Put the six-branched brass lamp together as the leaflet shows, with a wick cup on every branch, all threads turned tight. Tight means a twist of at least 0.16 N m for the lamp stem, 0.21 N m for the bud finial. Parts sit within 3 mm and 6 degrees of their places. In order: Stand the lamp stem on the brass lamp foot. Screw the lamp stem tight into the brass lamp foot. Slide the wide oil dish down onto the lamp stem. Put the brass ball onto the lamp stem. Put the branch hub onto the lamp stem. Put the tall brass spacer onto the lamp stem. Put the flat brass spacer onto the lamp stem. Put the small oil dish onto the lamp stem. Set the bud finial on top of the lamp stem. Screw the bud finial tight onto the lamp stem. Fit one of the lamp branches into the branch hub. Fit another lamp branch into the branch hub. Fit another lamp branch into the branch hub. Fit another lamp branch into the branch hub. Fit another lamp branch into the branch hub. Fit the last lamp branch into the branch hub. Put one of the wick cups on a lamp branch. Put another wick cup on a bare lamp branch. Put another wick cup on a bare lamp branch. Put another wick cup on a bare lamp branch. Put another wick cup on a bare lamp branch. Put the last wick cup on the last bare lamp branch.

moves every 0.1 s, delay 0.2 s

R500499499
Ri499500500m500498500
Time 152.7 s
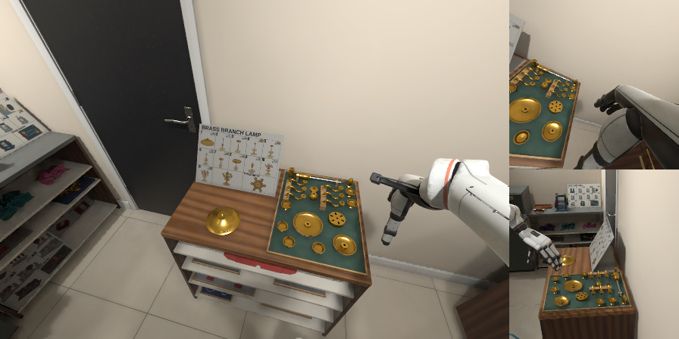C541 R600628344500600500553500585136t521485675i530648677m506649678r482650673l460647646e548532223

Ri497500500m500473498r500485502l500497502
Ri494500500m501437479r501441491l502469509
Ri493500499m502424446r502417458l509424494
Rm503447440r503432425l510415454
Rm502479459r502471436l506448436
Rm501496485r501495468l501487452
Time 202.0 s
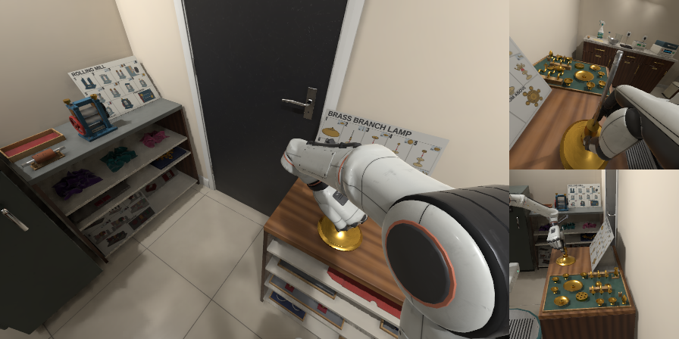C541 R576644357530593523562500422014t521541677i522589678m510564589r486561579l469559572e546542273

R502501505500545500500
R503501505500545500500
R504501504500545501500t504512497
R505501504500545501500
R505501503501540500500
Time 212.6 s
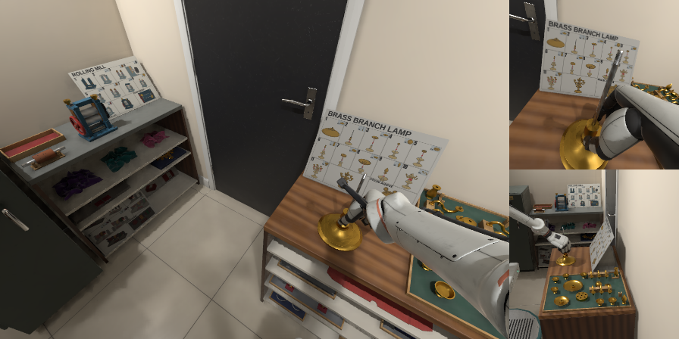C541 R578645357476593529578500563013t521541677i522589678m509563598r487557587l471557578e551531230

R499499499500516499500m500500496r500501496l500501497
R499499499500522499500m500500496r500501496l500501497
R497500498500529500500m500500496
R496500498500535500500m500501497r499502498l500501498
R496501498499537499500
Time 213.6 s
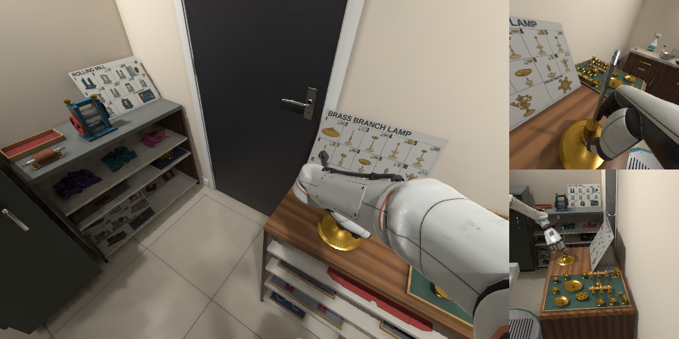C541 R577645356513592536594500465013t517542676i522589678m509564589r486560579l469559572e549533250

R499502504499543501500
R501502505500541500500
R503501505500536500500t512512498
R504501504500526500500t507506499i500494498
R504501501500515500500t499501500i500499500
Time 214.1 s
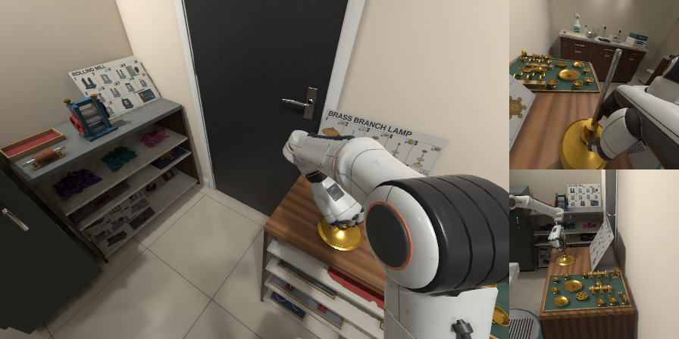C541 R576645357534593516543500410012t514543676i522590678m509564589r486561579l469559572e546545278

Rt497500500i500500499
Rt498500499i500501500
Rt499500499i500502500
Rt500499499i500503500
R500499499t502496500i500505500m500500503r500499502l500499502
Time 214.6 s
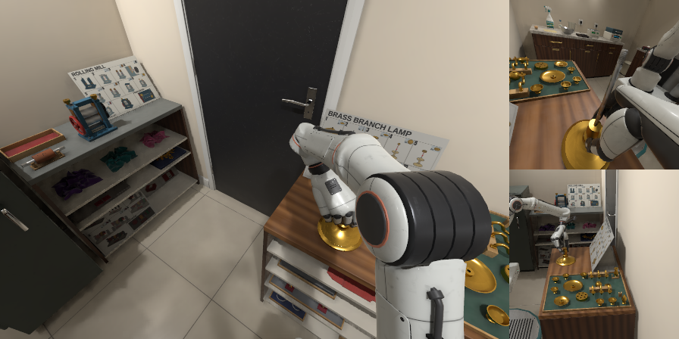C541 R577645357537593509525500403017t515539676i522591678m509564589r486561579l469559572e548550286

Rt505495501m500500506r500497509l501497508
Rt505497501i499503500m500499508r500499507l500499506
R499499499500499501500t504502501i499499500m499498513r500498511l501498510
Rt502506500i499496500
Rt501506500
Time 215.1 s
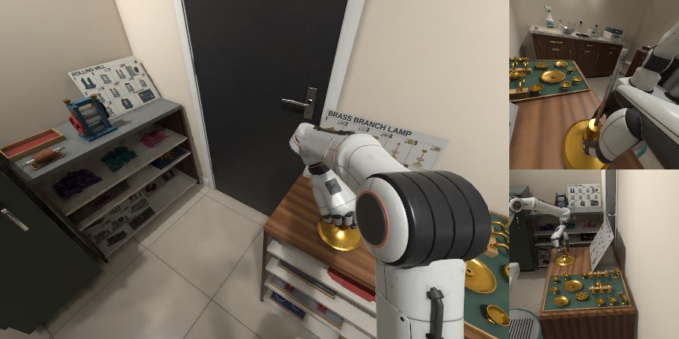C541 R577645357536593509525500403024t520535677i522597678m509563597r486559587l469557579e548550286

Rt501506500i500495500
Ri500495500
Rt500499500i500495500
Rt500503499i500497499
Rt501513497i501489497m500501497r500500497l500500497
Rt502521494i503482494m500500495r500500496l501500496
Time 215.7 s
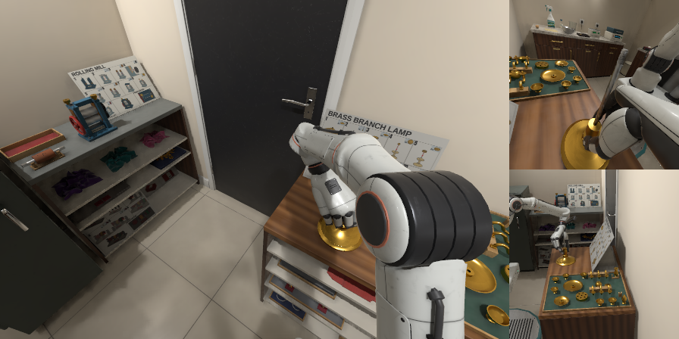C541 R577645357536593510526500403015t521540677i522591678m509561605r486557594l470556585e548550286

Rt502524493i503479493r500500496l501501496
Ri503479493m500500495r500500496l501501496
Rm500500496r500500496l501501496
Rm500500496r500501496
Rm500500496r500501496l500501497
hold
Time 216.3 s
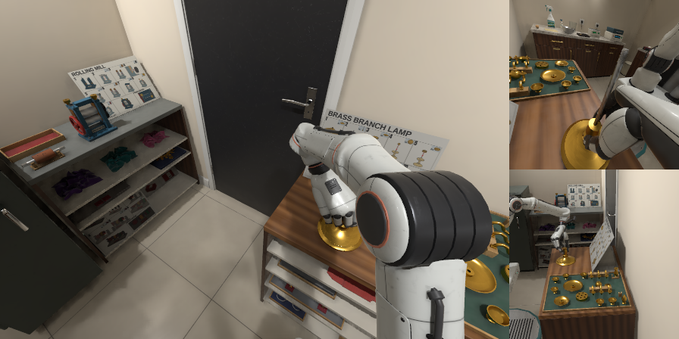C541 R577645357536593510526500403012t521543676i522590678m509562598r486557587l470557579e548550286

Rm500500496r499501496l500501497
R499498498m500500496l500501497
R497498497
R497497497500506499500m500501497r500502498l500501498
R497497498500513500500
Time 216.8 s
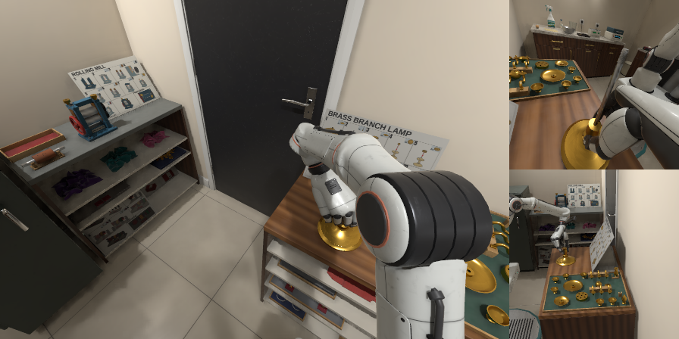C541 R576645357536593510526500403012t521543677i522590678m509562592r486558581l470558574e548550286

R497497499500518500500
R497498500500522500500t504523493m500501500r499502499
R498498500500524500500
R499498500500523500500
R499498500500524501500
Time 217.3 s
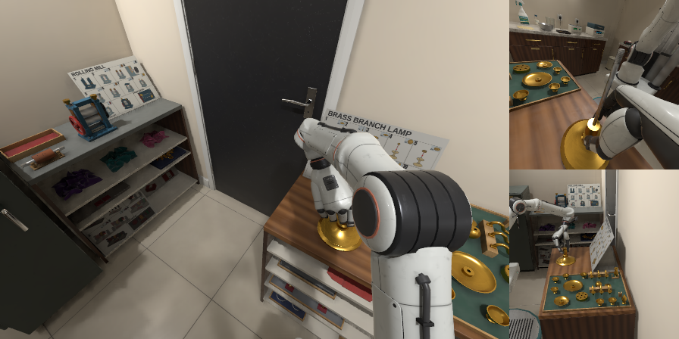C541 R576645357538593500502500400012t519543676i522589678m509563589r486560580l469559572e550555292

R499498500501524501500t509523493
R500499500501522500500
R502499500500518500500
R502499499500511500500t511523493i503481494
hold
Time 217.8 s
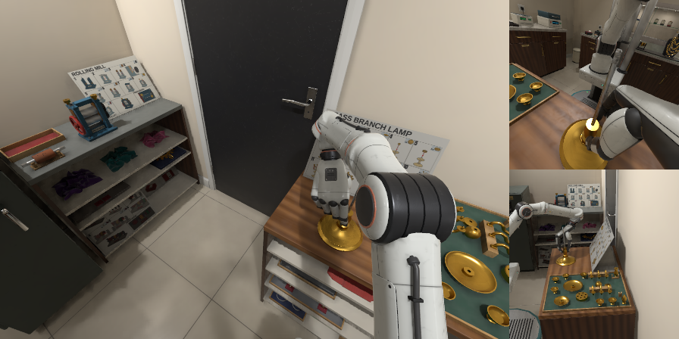C541 R575645357535593485461500408012t516543676i522589677m509564589r485561579l469559572e556563299

hold
R502499497500495500500t511519495i502485495
R502499496500491500500t504507499i500494499
R502499496500493500500t500499500i500501500
Rt499499500
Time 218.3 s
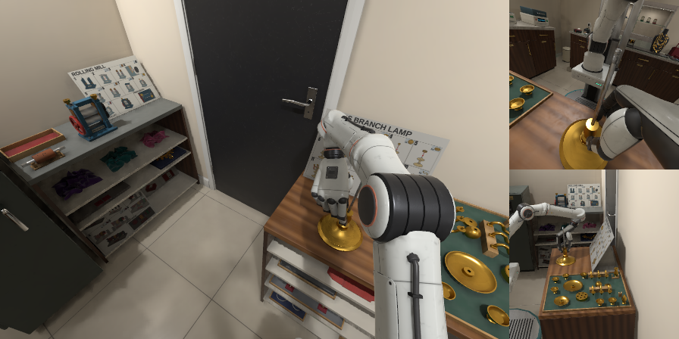C541 R575645357534593483456500410012t515543676i522589677m509564589r485561579l469559572e557564300

R502499498t500499500i501502500
Rt501499500i500502500
Rt502495500i500505500m500499502r500499501l500499501
Rt505495500i499505500m500497505r500498506l501498505
Rt506496500m500497510r500498505l500498504
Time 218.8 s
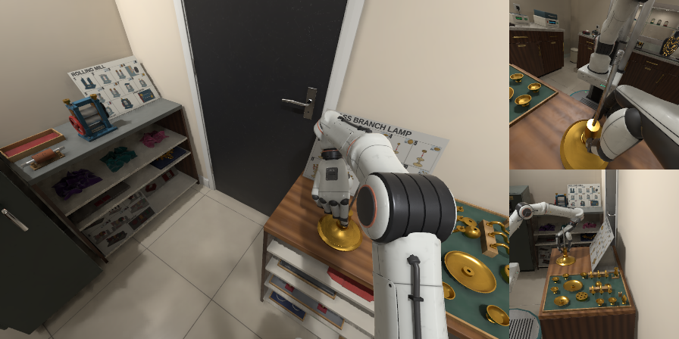C541 R576645357535593485462500408017t514540676i522592678m509564589r485561579l469559572e556562299

Rt504499500m500498510r500498508l501498507
Rm500500503r500500506
Rt501501500m500500503r500500505l501500504
Rm500500503r500500503l501500502
Rr500500503l500500502
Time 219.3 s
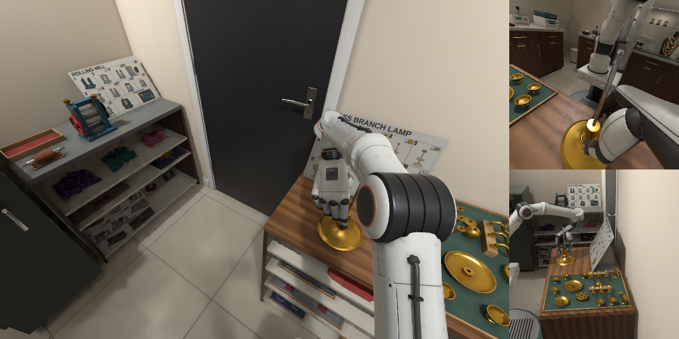C541 R576645357535593485462500408022t520535676i522597678m509560600r486558589l469556580e556562299

Rm500501503r500499502l500500502
R500496499r500499502l500500502e500496500
R500489499m499501502e500490500
R500482499m499501502l501499501e500483500
R500477499e500479499
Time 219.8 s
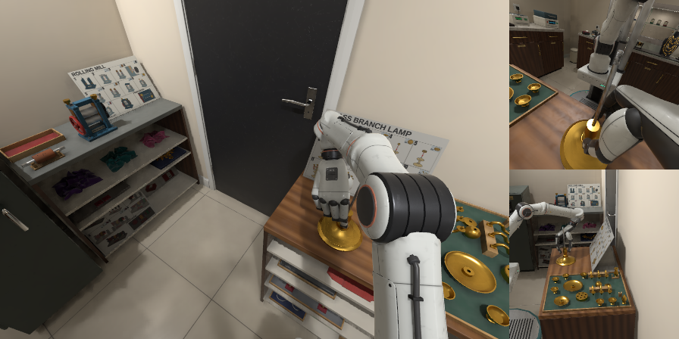C541 R576645357535593485462500408022t521536676i522597678m509561604r486558593l469556583e556563299

R500472499m500501501e500477499
R500471499e500477499
R501476499e500478499
R501478498e500478500
R500477498e500478500
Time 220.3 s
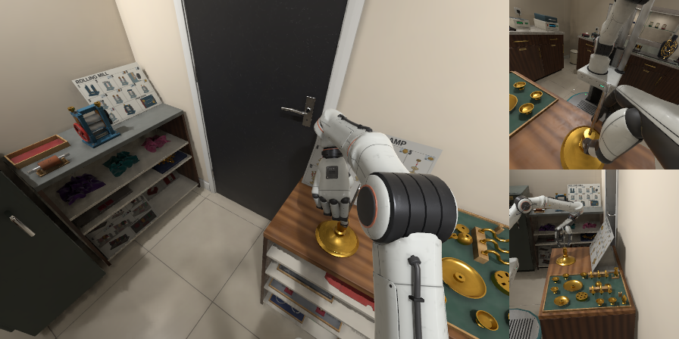C541 R575643357535593486462500408022t521536676i522597678m509562605r486557593l470555584e556562299

R500477499e500479500
R500478499e500479500
R500479499e500479500
R500478499e500479500
R501480499e500479500
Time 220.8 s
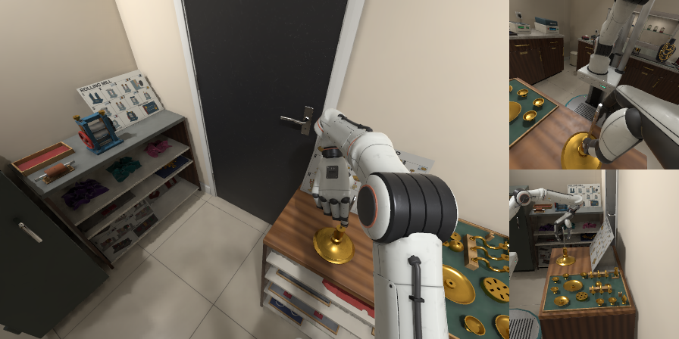C541 R575643357535593485462500408022t521536676i522597678m509562605r486557593l470555584e556562299

R501487498e500483501
R501494498
hold
hold
hold
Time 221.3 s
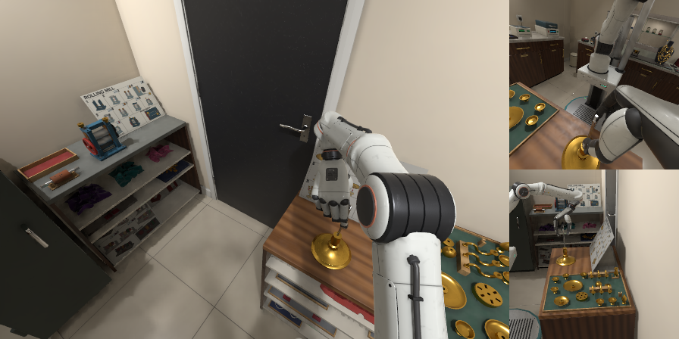C541 R576645357535593485462500408022t521536676i522597678m509562605r486557593l470555584e556563299

hold
R494490501501499500500t501496500i500503500
R491481502500497500500t501491500i500509500
R501471497500495500500t500486500i499514500
R516467491500494500500t500484500i500516500
